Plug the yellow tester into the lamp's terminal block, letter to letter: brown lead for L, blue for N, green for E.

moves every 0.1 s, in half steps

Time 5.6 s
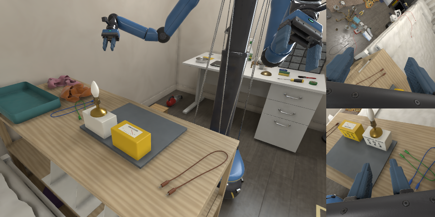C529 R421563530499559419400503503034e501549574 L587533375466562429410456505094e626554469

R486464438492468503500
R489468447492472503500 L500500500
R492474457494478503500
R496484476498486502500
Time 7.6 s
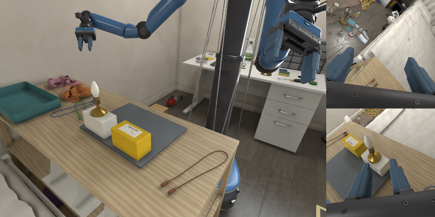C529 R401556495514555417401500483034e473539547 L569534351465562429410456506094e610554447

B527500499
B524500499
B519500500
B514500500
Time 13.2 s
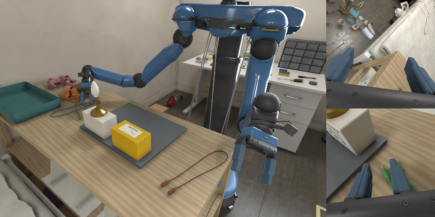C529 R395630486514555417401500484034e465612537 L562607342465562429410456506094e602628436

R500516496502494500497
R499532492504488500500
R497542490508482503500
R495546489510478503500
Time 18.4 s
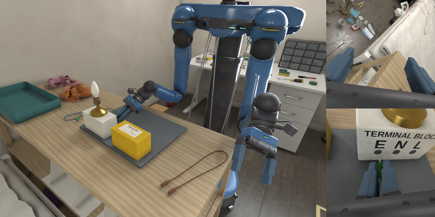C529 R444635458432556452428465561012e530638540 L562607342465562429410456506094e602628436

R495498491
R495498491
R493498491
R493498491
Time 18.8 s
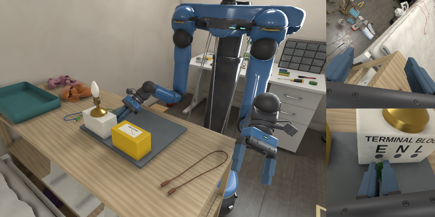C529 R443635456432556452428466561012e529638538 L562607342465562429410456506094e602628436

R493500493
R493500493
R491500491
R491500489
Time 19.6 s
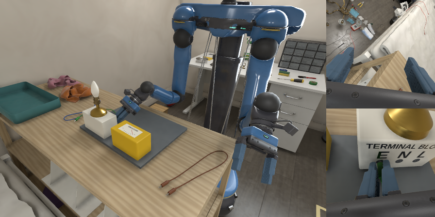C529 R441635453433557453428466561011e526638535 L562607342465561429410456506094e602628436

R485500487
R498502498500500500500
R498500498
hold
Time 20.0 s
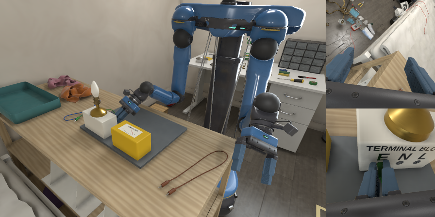C529 R441635453433557453428466561011e526638535 L562607342465562429410456506094e602628436

R496500498
hold
hold
R498500500498500502500
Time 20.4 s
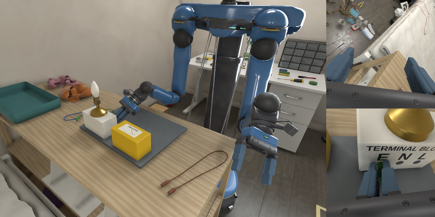C529 R441635453433557453428466560011e526638535 L562607342465562429410456506094e602628436

R500500502
R502498502
R502498504
hold
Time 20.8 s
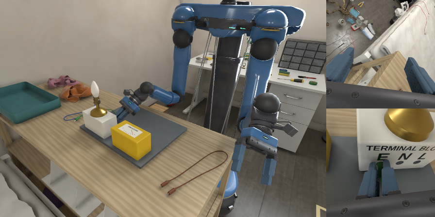C529 R441635453433556452428466561011e526638535 L562607342465562429410456506094e602628436

hold
R502498502
hold
hold
hold
R502498502500500500514
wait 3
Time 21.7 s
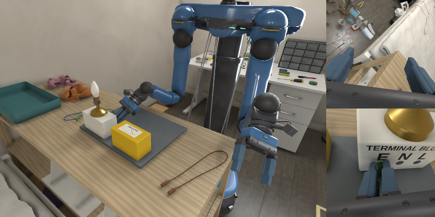C529 R441635453433556452428466561018e526638535 L562607342465562429410456506094e602628436

hold
hold
R504494502
R515480509
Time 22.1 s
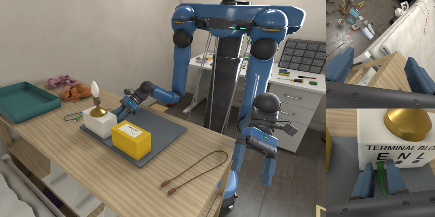C529 R442634453433556452428466561025e526638536 L562607342465562429410456506094e602628436

R522464518
R517452532500498496500
R498456546501494492505
R465474557499490488500
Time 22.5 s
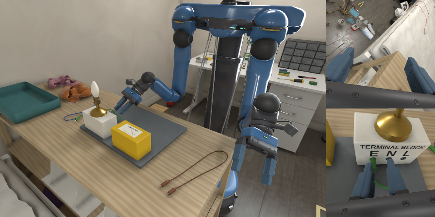C529 R443625462437559450425469558025e526638536 L562607342465562429410456506094e602628436

R438492561499486486500
R426498557497484488500
R421502553497484488500
R419504547497486488500
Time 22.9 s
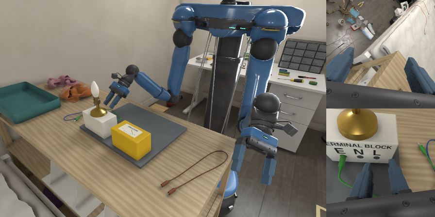C529 R426625474450564442416478549030e516637533 L562607342465562429410456506094e602628436

R418506541495486487500
R419510533495484489500
R419514527493484489500
R416516520491484489500
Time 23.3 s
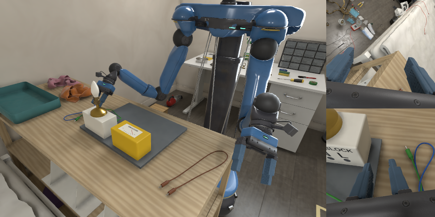C529 R408628481464564433408489539030e498633532 L562607342465562429410456506094e602628436

R410514514491482491500
R409514506491482491500
R418512500491484491500
R434510498493486491500
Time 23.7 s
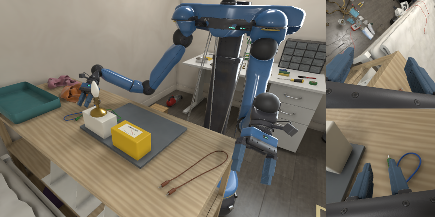C529 R389631482478561424403498526030e478623534 L562607342465562429410456506094e602628436

R456506498495492493500
R480502498
hold
hold
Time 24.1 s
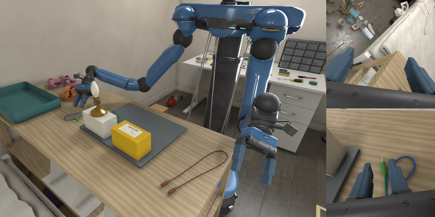C529 R385631482481560422403500524030e472618534 L562607342465562429410456506094e602628436

hold
hold
R497522490500498500487
R496544478
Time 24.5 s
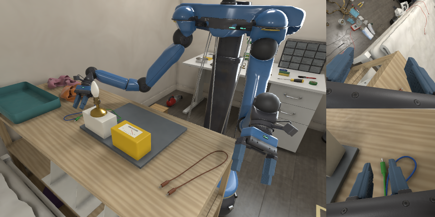C529 R384635480482560422403500523030e472618533 L562607342465562429410456506094e602628436

R495554471
R495554471500500502500
R496542482
R499526490
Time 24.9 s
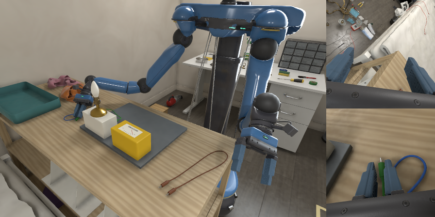C529 R383645475482560422403500523017e472619531 L562607342465562429410456506094e602628436

R500510496
hold
hold
R502504500500500498482
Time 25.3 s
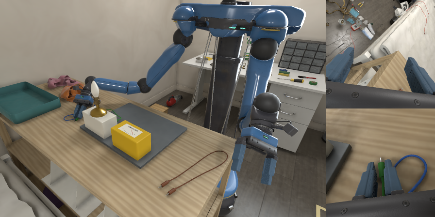C529 R383645475481560422403499523018e473619531 L562607342465562429410456506094e602628436

hold
hold
hold
R502504498
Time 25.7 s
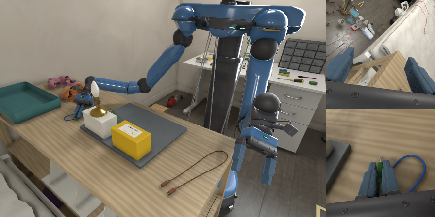C529 R383645475481560422403499523012e473619531 L562607342465562429410456506094e602628436

hold
hold
hold
R504482504
R505462511500500500500
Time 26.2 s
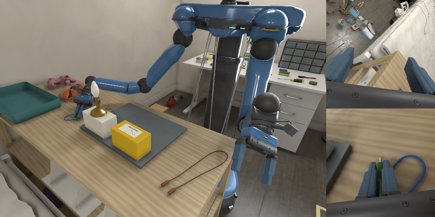C529 R383644475482560422403500523011e473619531 L562607342465562429410456506094e602628436

R508454517493506507500
R518458520483510514500
R524470518476514518500
R529480515476516520500
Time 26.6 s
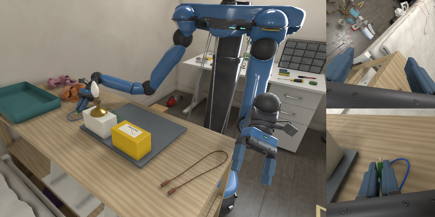C529 R387636479471549418405494530011e481625534 L562607342465562429410456506094e602628436

R531484509476516522500
R533484509474516524500
R535480509474518522500
R537476507476518522500
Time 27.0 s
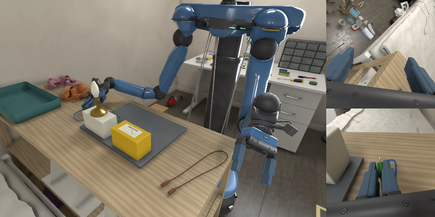C529 R394632481453527416412485544011e499633536 L562607342465562429410456506094e602628436

R540474506476518522500
R542472506476520522500
R544470504478520522500
R546468502478520522500
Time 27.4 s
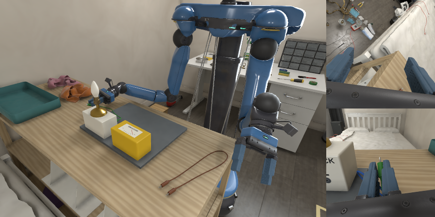C529 R403626482438504421422481560011e517638537 L562607342465562429410456506094e602628436

R550466499478522522500
R555468495480524520500
R565472488482526516500
R572478479485526513500
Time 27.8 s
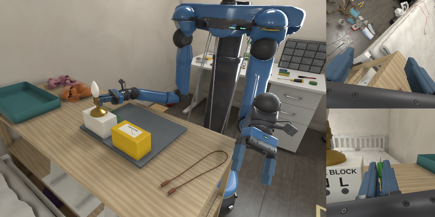C529 R416619481426483435438480576011e536638540 L562607342465562429410456506094e602628436

R569488472491522507500
R563496470498514502500
R561502466500508498500
R562506462505506494500
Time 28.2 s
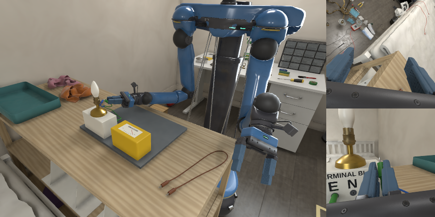C529 R430618474419480446448482584011e545636549 L562607342465562429410456506094e602628436

R562506458507504493500
R562510456511502489500
R569520452516500483500
R575522447520500478500
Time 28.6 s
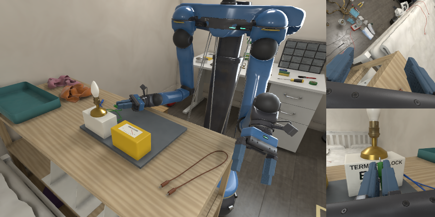C529 R445620464416491447449479584011e544635558 L562607342465562429410456506094e602628436

R571524450522498474500
R562524456523496472500
R552520461523496470500
R546518464523496470500
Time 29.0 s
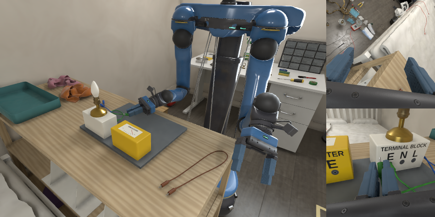C529 R459625454418518446443477579011e537636557 L562607342465562429410456506094e602628436

R541516466521494470500
R539512467521492470500
R541508468521488472500
R542506464519484472500
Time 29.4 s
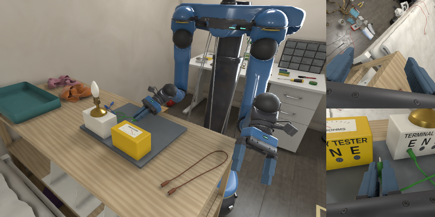C529 R469628447429545446433478571011e531638547 L562607342465562429410456506094e602628436

R534510459517484473500
R522516456514484477500
R502526460509490487500
R487530471
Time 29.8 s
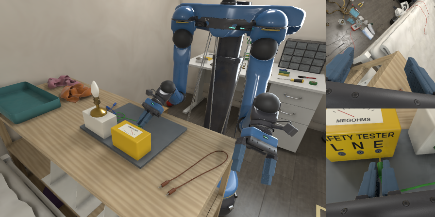C529 R473632438443561445423482561011e528638535 L562607342465562429410456506094e602628436

R489518487
R496504498
hold
hold
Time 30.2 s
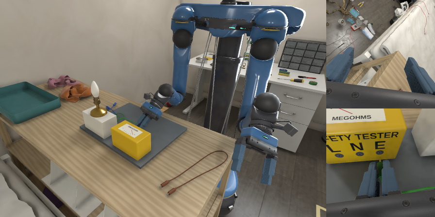C529 R472635436443561445422483561011e527638534 L562607342465562429410456506094e602628436

hold
R496498498
R492498495
R493498493498500500500
R495498491
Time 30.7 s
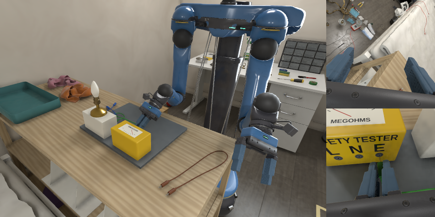C529 R471635435443561444422483561011e527638533 L562607342465562429410456506094e602628436

R495500491
R495500493
R495500493
R493500491
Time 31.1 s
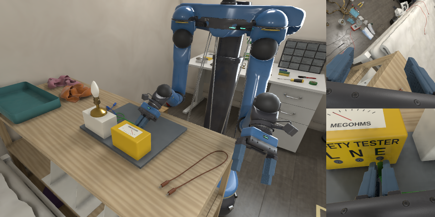C529 R470635433443561444422483561011e526638532 L562607342465562429410456506094e602628436

R491500489
R489500489
R491500489
R489500487
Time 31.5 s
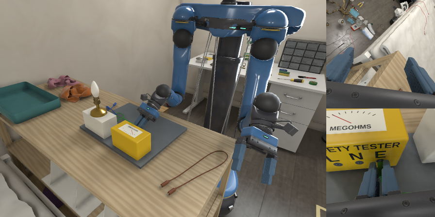C529 R469634432443561445422483561011e526638530 L562607342465562429410456506094e602628436

R487500485
R486500483
hold
hold
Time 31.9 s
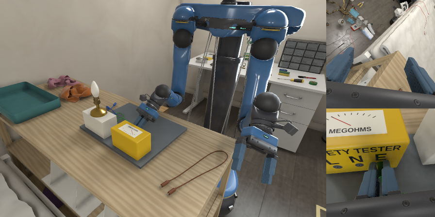C529 R468635431444562445422483561011e525638528 L562607342465561429410456506094e602628436

R493500491
R496500496
R498500500
R502500502
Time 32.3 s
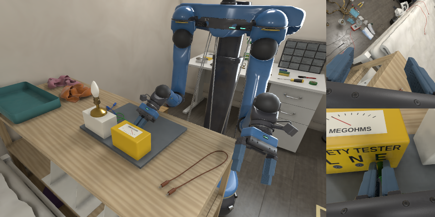C529 R468635431443561445422483561011e525638529 L562607342465562429410456506094e602628436

hold
hold
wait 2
R502500502500500500514
hold
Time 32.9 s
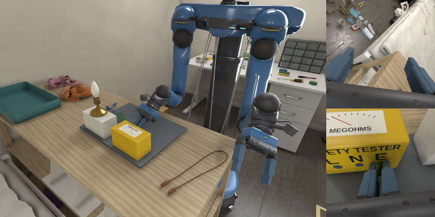C529 R468635431443560444423483561011e526638530 L562607342465562429410456506094e602628436

hold
hold
hold
hold
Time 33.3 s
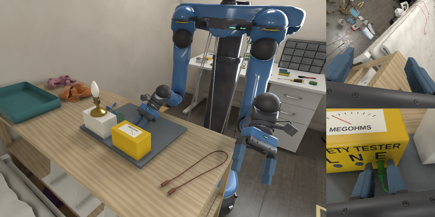C529 R469635432443560444423483561025e526638530 L562607342465562429410456506094e602628436

R504492502
R511474509
R516462518500502500500
R514458525500510500500
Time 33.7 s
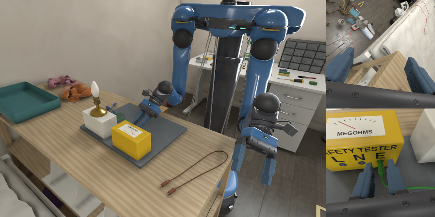C529 R471629435442560445424483562025e526638530 L562607342465562429410456506094e602628436

R499470530498518498505
R479496534498526498500
R469512533498528498500
R474514526498524498500
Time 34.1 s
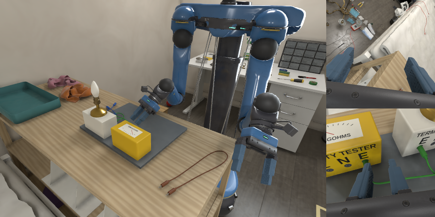C529 R467628441434561456436486576030e526638530 L562607342465562429410456506094e602628436

R482508518500516498500
R493502509500508500500
hold
R500500500
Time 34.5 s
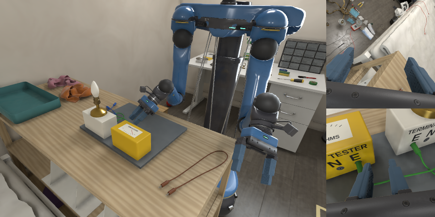C529 R465629443432561459440486579030e526638530 L562607342465562429410456506094e602628436

hold
R500498500 L500496500
R500488500e500488500 L500488500e500488500
R500474500e500474500 L500476500e500474502
R500462500e500462500 L500464502e500464500
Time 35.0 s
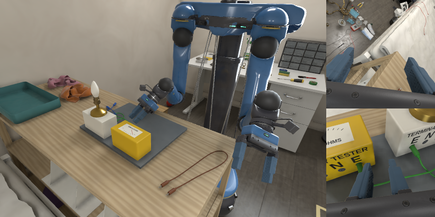C529 R465626443432561459440486579030e526635530 L562604342465562429410456506094e602625436

R500454500e498460496 L500452502e498458496
R500448500e497460492 L500446500e497456492
R500456500e498460498 L500456500e500460498
R500460500e500460500 L500460500e500460500
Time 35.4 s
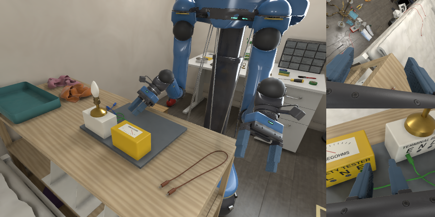C529 R465615443432561459440486579030e526626529 L562594342465562429410456506094e602616435

R500458502e500460500 L502460500e500460500
R500458502e500460500 L502458500e500460500
R500460500e500460500 L500460500e500460500
R500462500e500460502 L500462500e500462502
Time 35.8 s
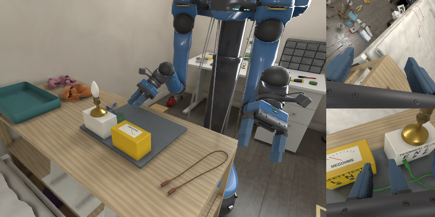C529 R465606443432561459440486579030e526617529 L562585342465562429410456506094e602607435

R500462500e500460502 L500462500e500462502
R500460500e500460500 L500460500e500460500
R502460500e500460500 L500460500e500460500
R502464500e502460502 L500464502e500462502
